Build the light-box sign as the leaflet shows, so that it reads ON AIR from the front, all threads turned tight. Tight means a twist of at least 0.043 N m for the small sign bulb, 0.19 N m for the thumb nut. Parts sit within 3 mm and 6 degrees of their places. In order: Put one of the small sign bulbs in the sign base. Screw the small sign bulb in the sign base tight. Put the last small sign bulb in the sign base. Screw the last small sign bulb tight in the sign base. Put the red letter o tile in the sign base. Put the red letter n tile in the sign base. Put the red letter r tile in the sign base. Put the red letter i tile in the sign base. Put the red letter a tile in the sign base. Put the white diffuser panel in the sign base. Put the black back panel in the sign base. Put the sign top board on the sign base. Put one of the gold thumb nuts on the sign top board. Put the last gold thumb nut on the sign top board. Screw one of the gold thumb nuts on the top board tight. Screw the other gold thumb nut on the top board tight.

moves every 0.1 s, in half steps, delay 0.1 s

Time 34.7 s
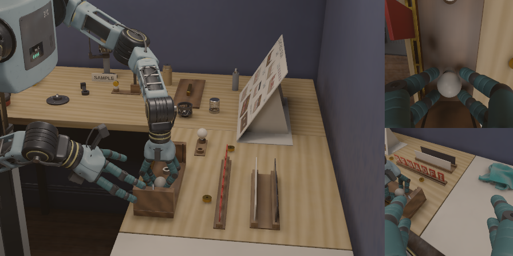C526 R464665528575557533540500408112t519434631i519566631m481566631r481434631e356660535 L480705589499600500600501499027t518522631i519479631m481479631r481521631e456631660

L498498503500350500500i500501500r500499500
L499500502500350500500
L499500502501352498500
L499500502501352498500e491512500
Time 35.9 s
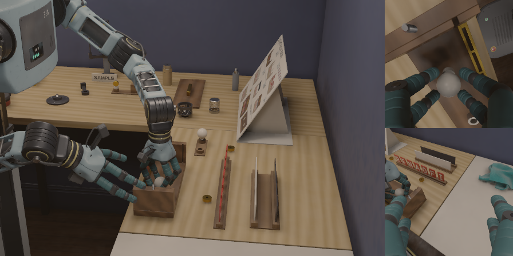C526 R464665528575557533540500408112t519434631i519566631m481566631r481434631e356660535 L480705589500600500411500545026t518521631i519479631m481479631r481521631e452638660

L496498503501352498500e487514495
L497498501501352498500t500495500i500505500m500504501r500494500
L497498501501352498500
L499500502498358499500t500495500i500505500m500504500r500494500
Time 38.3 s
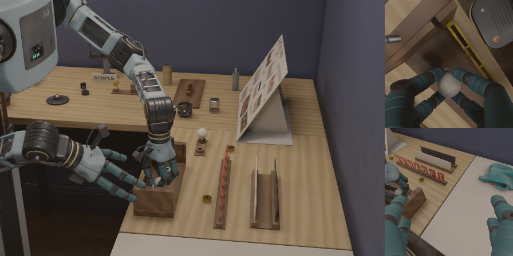C526 R464665528575557533540500408112t519434631i519566631m481566631r481434631e356660535 L480705590501600500438500579009t519512630i519487631m481488630r481511630e453637660

L496500503500646500500
L496500503500648500500
L496500503502648501500
L496500503502648501500
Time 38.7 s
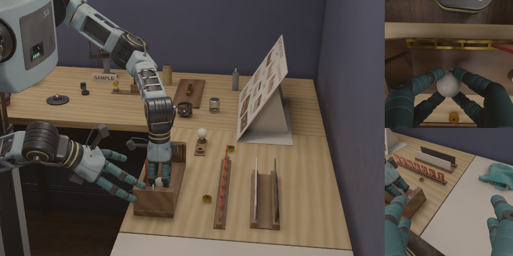C526 R464665528575557533540500408112t519434631i519566631m481566631r481434631e356660535 L480706589501600499522500598009t519512630i519487631m481488630r481511630e455634661

L496500503502648501500e506482494
L496500503500648500500
L496500503500648500500
L498500503500648500500
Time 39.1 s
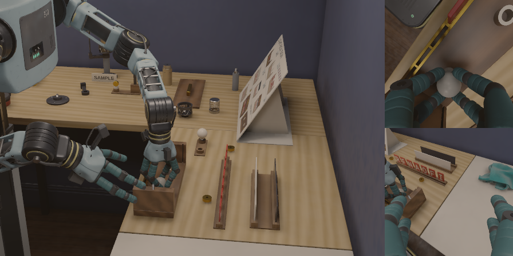C526 R464665528575557533540500408112t519434631i519566631m481566631r481434631e356660535 L480706589500600500589500545009t519512630i519487630m481489630r481511630e456631660

L498500503500648500500
L498500503500648500500
L498500503500648500500e504486493
L498500503500648500500
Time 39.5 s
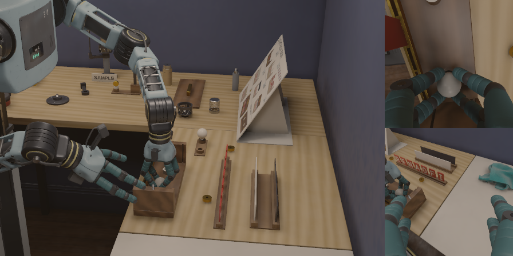C526 R464665527575557533540500408112t519434631i519566631m481566631r481434631e356660535 L480706589500600500591500459009t519512630i519487630m481489630r481511630e456630660

L498500503500620500500t500494497i500512495m500509496r500489495
L498498503500572500500t500500499i500504498m500502498r500497498
L499498502500504500500t499506500i500496500m500494500r500506500
L499498502500436500500t499508501i500493501m500491501r500509501
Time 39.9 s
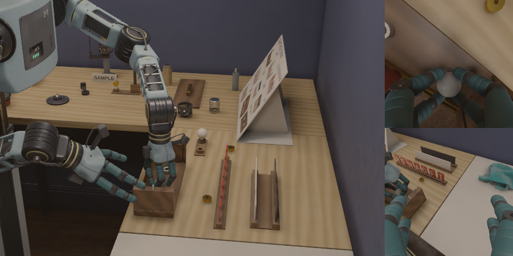C526 R464665528575557533540500408112t519434631i519566631m481566631r481434631e356660535 L480706589499600500550500414011t519514630i519486630m481488630r481512630e457628659

L499498502500386500500t499508502i500492501m500490502r500510501
L498500503500360500500t500505501i500493500r500508501e498506503
L498500503500352500500t500501500i500497500m500497500r500503500
L499498502500352500500i500499500
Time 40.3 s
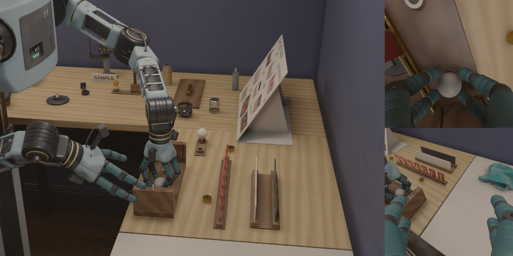C526 R464665528575557533540500408112t519434631i519566631m481566631r481434631e356660535 L480706590499600500592501461027t519522631i519478631m481479631r481521631e457629660

L499498502500352500500i500501500m500501500r500499500
L499500502500350500500
L498500503500350500500e496510500
L496500503500350500500
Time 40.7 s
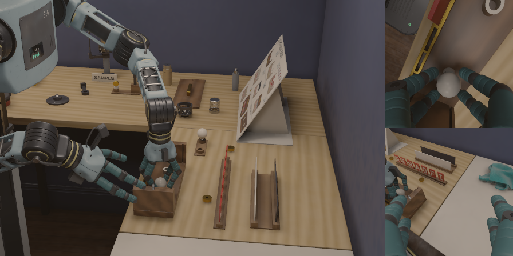C526 R464665528575557533540500408112t519434631i519566631m481566631r481434631e356660535 L480706589500600500588501547026t519521631i519479631m481479631r481521631e456631660

L496498503500352500500
L499498502500352500500
L499498502500350500500
L499498502500350500500e492512498
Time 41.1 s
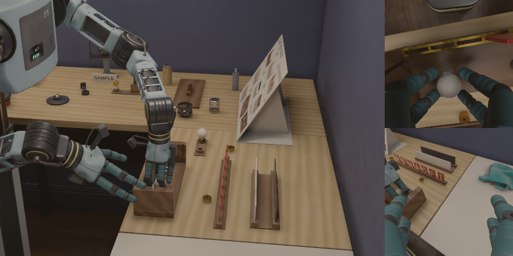C526 R464665528575557533540500408112t519434631i519566631m481566631r481434631e356660535 L480706589500600500519500598026t519521631i519479631m481479631r481521631e455634660

L498500503500350500500
L498500503500350500500
L499500502500350500500
L498500503500352500500
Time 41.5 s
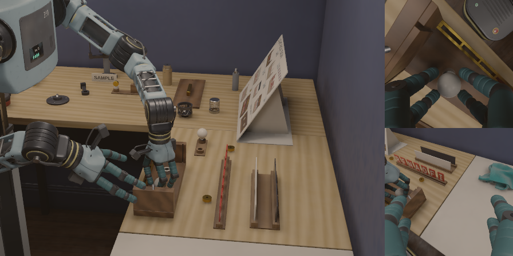C526 R464665528575557533540500408112t519434631i519566631m481566631r481434631e356660535 L480706589500600500435500576026t519521631i519479631m481479631r481521631e453636660

L498498503501352498500e490512497
L498498503501352498500
L497498501499350497500t500495500i500505500m500505500r500495500
L497500501498350499500
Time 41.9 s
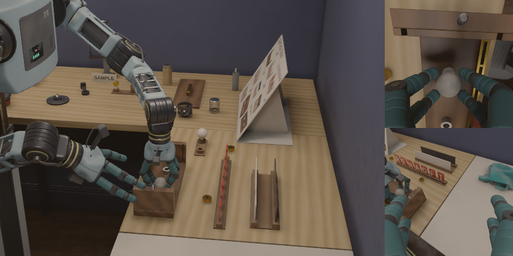C526 R464665528575557533540500408112t519434631i519566631m481566631r481434631e356660535 L480706590500600501400500497026t519521631i519479631m481479631r481521631e451639659

L499498502498378499500t500495500i500505500m500505500r500495500
L498500503500426500500t500495500i500505500m500505500r500495500
L498500503501468498500t500495500i500505500m500506500r500495500
Lt500499500i500501500m500501500r500499500
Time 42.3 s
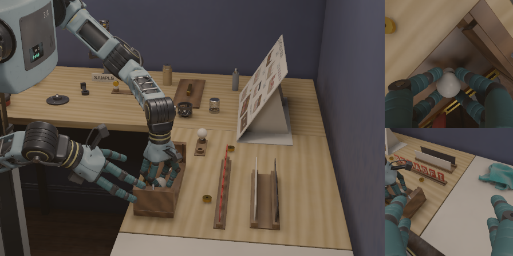C526 R464665528575557533540500408112t519434631i519566631m481566631r481434631e356660535 L480706589500600500422500437014t519515631i519484631m481484632r481515631e449642659

Lt500497499i500506498m500506498r500494498
L499500502500500500500t500494497i500512495m500512495r500489495
Lt500491496i500515494m500516493r500486494
Li500514494
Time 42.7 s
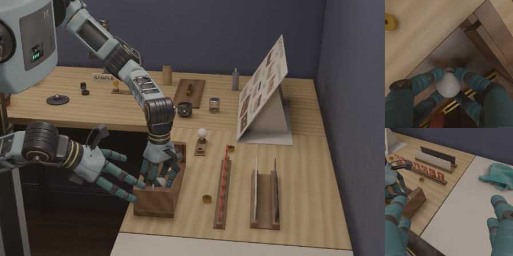C526 R464665528575557533540500408112t519434631i519566631m481566631r481434631e356660535 L480706589500600501423501436011t519513631i519486631m481487631r481513631e449642659

L499498502500508500500t500493497i500512495m500512494r500489495
L499498502500546500500t500496499i500508497m500508497r500493497e507488499
L497498501500590500500t499498499i500505498m500505498r500495498
L496498503500622500500
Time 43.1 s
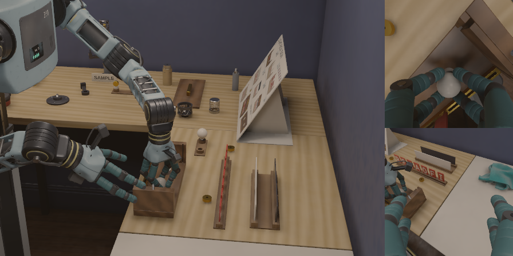C526 R464665528575557533540500408112t519434631i519566631m481566631r481434631e356660535 L480706589500600501415501448010t519513630i519487630m481487631r481513630e449641659

L498498503500636500500t499497499i500506498m500506498
L498500503500638500500i500507497m500507497r500494498
L499500502499640502500t500496499e513480501
L499498502499640502500
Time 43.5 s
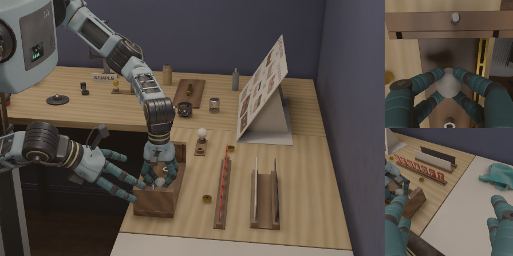C526 R464665528575557533540500408112t519434631i519566631m481566631r481434631e356660535 L480706589501600500403501524011t519513630i519486630m481487631r481513630e451639660

L498498503500640500500i500506498
L497498501500638500500
L497498501500636500500
L497498501500618500500
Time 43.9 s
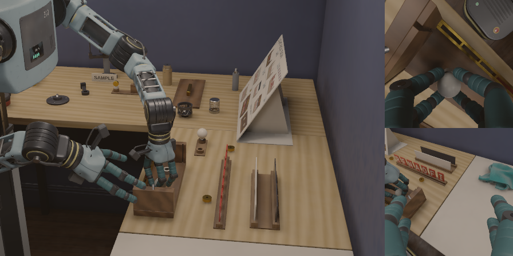C526 R464665528575557533540500408112t519434631i519566631m481566631r481434631e356660535 L480706589501600500453500588010t519513630i519486630m481487631r481513630e453636660

L496498503500600500500e506486497
L496498503500586500500
L498498503500580500500
L499498502500578500500t499498499i500505498m500505498r500495498
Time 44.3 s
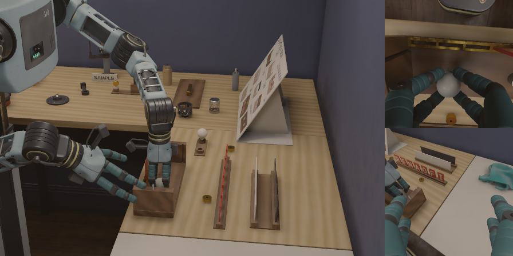C526 R464665528575557533540500408112t519434631i519566631m481566631r481434631e356660535 L480706589500600500511500599010t519513630i519486630m481487630r481513630e454634660

L499498502500578500500t499499500i500504499m500503499r500496499
L496498503500580500500
L498500503500576500500t499499499i500505498m500504499r500494498
L499500502500476500500t499498499i500506498r500493497
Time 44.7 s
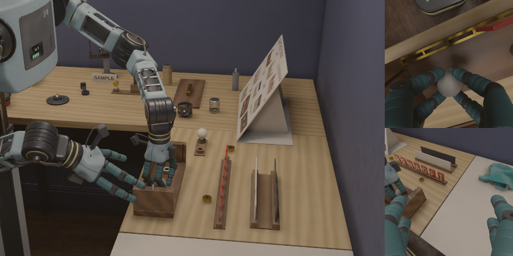C526 R464665528575557533540500408112t519434631i519566631m481566631r481434631e356660535 L480706589500600499555500584009t519512630i519487630m481489630r481514631e455633660

L499500502m500504499r500493498
hold
hold
Li500503499r500496498
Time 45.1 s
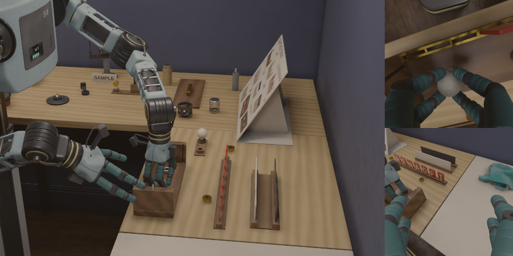C526 R464665528575557533540500408112t519434631i519566631m481566631r481434631e356660535 L480706589500600500541500591008t519513630i519488630m481489630r481512631e455634660

L498500503500508500500t500496499i500505499m500506498r500494498
L498500503500528500500
L498500503500534500500
L498500503500526500500i500506498
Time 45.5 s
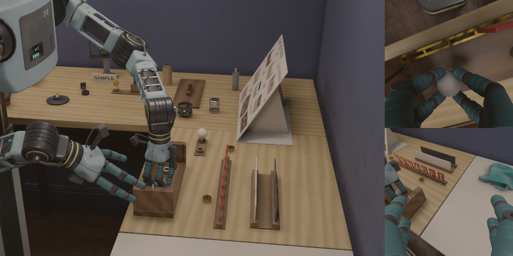C526 R464665528575557533540500408112t519434631i519566631m481566631r481434631e356660535 L480706589500600500549500587008t519512630i519487631m481489630r481513631e455634660

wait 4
Lt499499500i500503499m500503499r500497499
Lt500501500i500501500m500501500r500501500
Lt500502500i500498500m500498500r500502500
Lt500504500i500496500m500495500r500504500
Lt499507500i500494500m500492500r500506500
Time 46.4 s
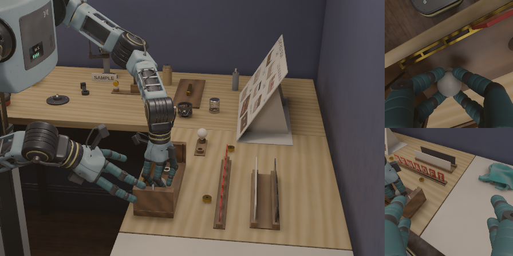C526 R464665528575557533540500408112t519434631i519566631m481566631r481434631e356660535 L480706589500600500556500583010t520512630i519486631m481489630r481514631e455633660

Lt499508501i500493500m500491501r500507500
L499500502t499505501m500491501r500504500
Lt500502501i500498500m500495501
Lm500499500
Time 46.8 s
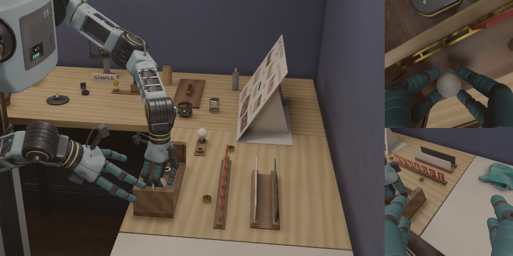C526 R464665528575557533540500408112t519434631i519566631m481566631r481434631e356660535 L480706590500600500556500583024t519520631i519480631m481481631r481520631e455633660

Lm500501500
hold
hold
L498472503
L498442503
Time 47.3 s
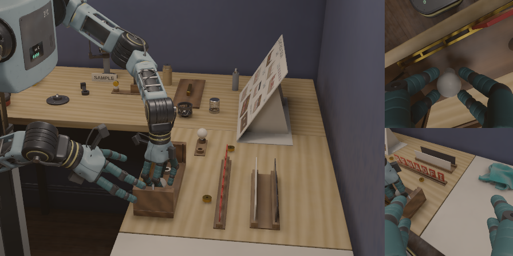C526 R464665528575557533540500408112t519434631i519566631m481566631r481434631e356660535 L480706589500600500556500583025t519521631i519480631m481480631r481521631e455633660

L499408502e525462516
L499392502e526454515
L498396503e524454511
L496414503
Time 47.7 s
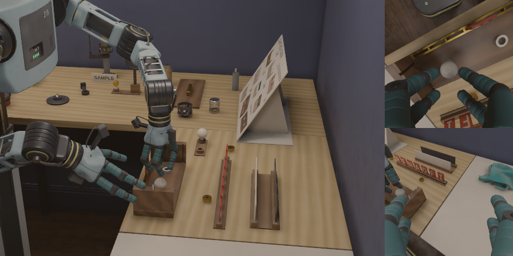C526 R464665528575557533540500408112t519434631i519566631m481566631r481434631e356660535 L480691589500600499556500583025t519521631i519480631m481480631r481521631e458628663

L498446503
hold
hold
hold
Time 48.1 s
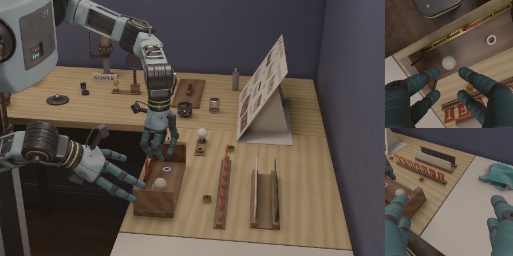C526 R464665528575557533540500408112t519434631i519566631m481566631r481434631e356660535 L480682590500600500556500583025t519521631i519480631m481480631r481521631e461624664

hold
B503500500
B512499500
B525497499
B536496499
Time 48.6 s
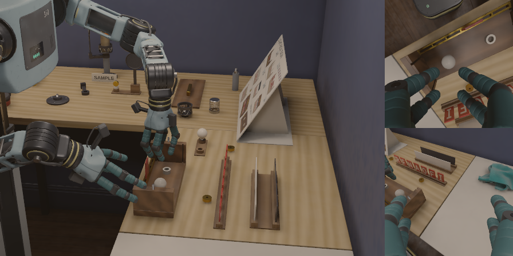C526 R465664527575557533540500408112t519434631i519566631m481566631r481434631e358660535 L481681589500600500556500583025t519521631i519480631m481480631r481521631e462624663

B544495499
B547495499
B546495499
B539496499
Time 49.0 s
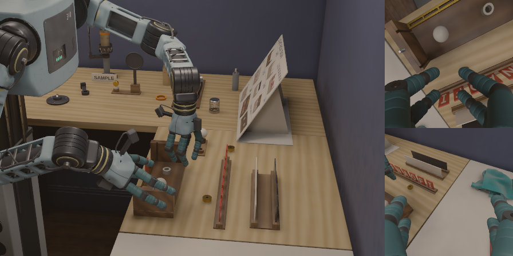C526 R483665521575557533540500408112t519434631i519566631m481566631r481434631e375660529 L500682583500600500556500583025t519521631i519480631m481480631r481521631e480624657

B530497499
B517499500
hold
hold
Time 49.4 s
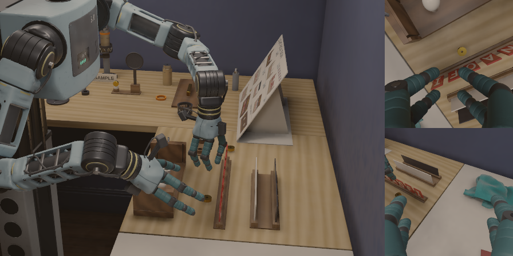C526 R497665517575557532540500408112t519434631i519566631m481566631r481434631e387660526 L513682579500600500556500583025t519521631i519480631m481480631r481521631e493624654

L494496503
hold
hold
hold
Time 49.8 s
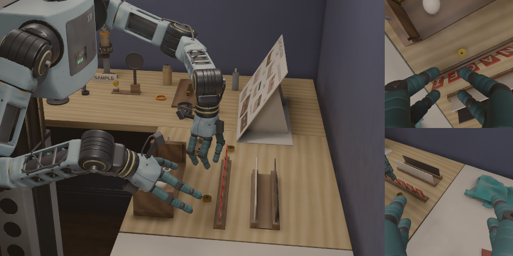C526 R495664518575557532540500408112t519434631i519566631m481566631r481434631e387660526 L511682579500600500556500583025t519521631i519480631m481480631r481521631e492624654

hold
hold
L507498520500480500500t500502500i500498500m500498500r500502500
L521500537500458500500
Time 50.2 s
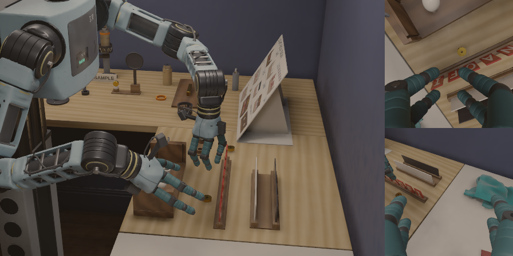C526 R496665517575557533540500408112t519434631i519566631m481566631r481434631e387660525 L512682579500600500556500583025t519521631i519480631m481480631r481521631e493624654

L533502555500434500500r500501500
L540502568500420500500
L542502576500410500500
L539500582500406500500
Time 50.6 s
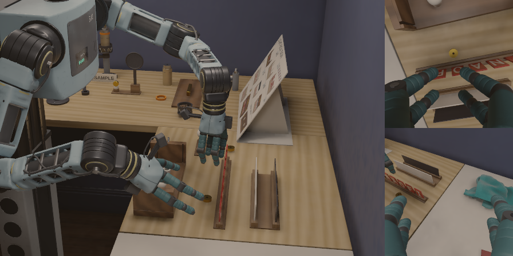C526 R496665517575557533540500408112t519434631i519566631m481566631r481434631e387660525 L517682587500600500526500596028t519522631i519478631m481478631r481522631e494625660

L537500585500404500500
L535502589500402500500e503506568
L530502590502402501500
L526502593502402501500
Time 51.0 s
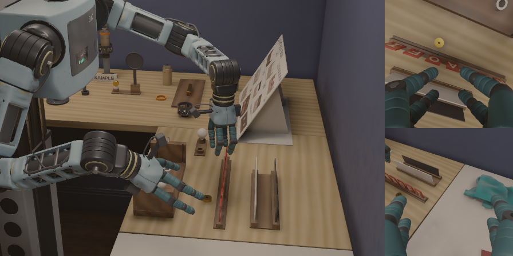C526 R496665517575557533540500408112t519434631i519566631m481566631r481434631e387660525 L524682601500600500470500595028t519522631i519478631m481478631r481522631e494627672

L520502596500402500500
L515502600500402500500
L509502603500402500500
L502502607502404501500
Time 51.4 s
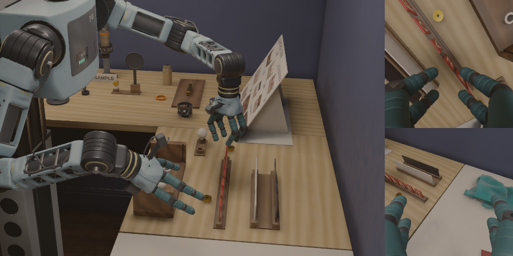C526 R496665517575557533540500408112t519434631i519566631m481566631r481434631e387660525 L528683617500600500422500562028t519522631i519478631m481478631r481522631e492629686

L493502611502404501500
L483502616502402501500
L471502621502402501500e450492602
L461502627502402501500
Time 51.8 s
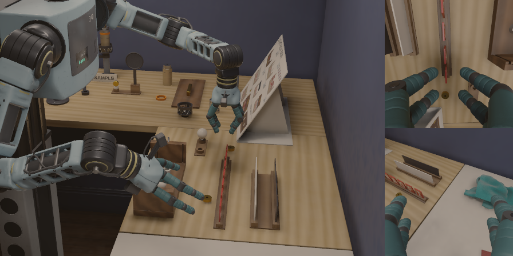C526 R496665517575557533540500408112t519434631i519566631m481566631r481434631e387660525 L527683636500600500400500509028t519522631i519478631m481478631r481522631e486631701

L455502630502404501500
L452502631502404501500
L449502632500404500500
L452510627502408501500
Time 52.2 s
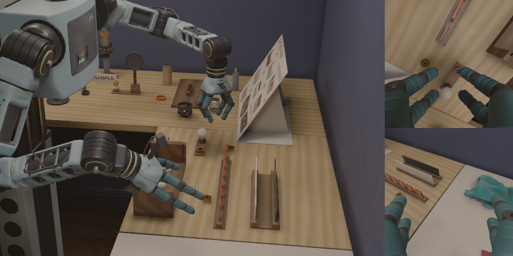C526 R496665518575557533540500408112t519434631i519566631m481566631r481434631e387660525 L520684658500600500412500452028t519522631i519478631m481478631r481522631e474627720

L459540601502426501500
L472574571502450501500
L484588537500472500500
L493582517500488500500
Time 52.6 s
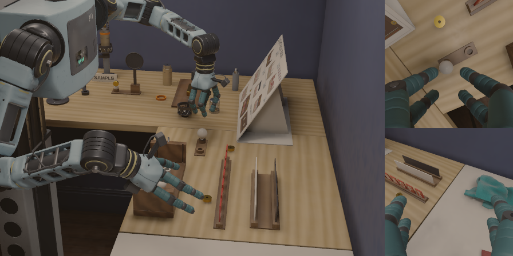C526 R496664518575557532540500408112t519434631i519566631m481566631r481434631e387660525 L512690676500600500443500418029t519522631i519478631m481478631r481522631e462620732

L495552504
L497524501
hold
hold
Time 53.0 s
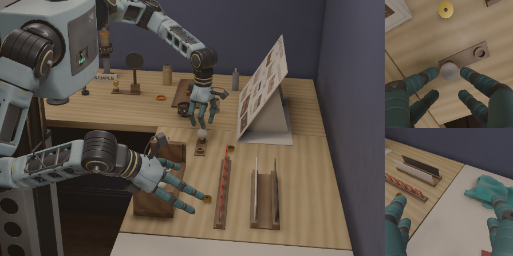C526 R496665518575557532540500408112t519434631i519566631m481566631r481434631e387660525 L512701678499600500447500415029t519522631i519478631m481478631r481522631e461623731

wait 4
L498500499
hold
hold
L498498499
Le493520496
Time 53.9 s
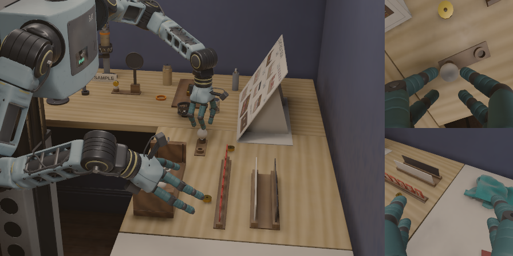C526 R496665518575557532540500408112t519434631i519566631m481566631r481434631e387660525 L512701678500600500447500415029t519522631i519478631m481478631r481522631e461623731

Le482538495
L497500498e474554490
Le469562485
L498500499e466570479
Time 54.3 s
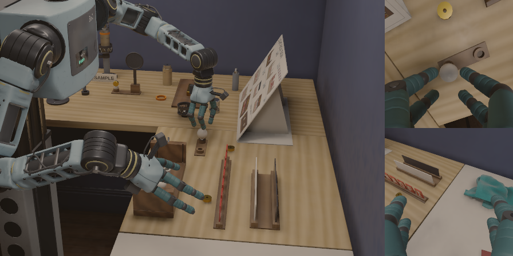C526 R496665518575557532540500408112t519434631i519566631m481566631r481434631e387660525 L512701678500600500447500415029t519522631i519478631m481478631r481522631e459628730

Le462576470
Le458582460
Le458584451
L496500503e468564459
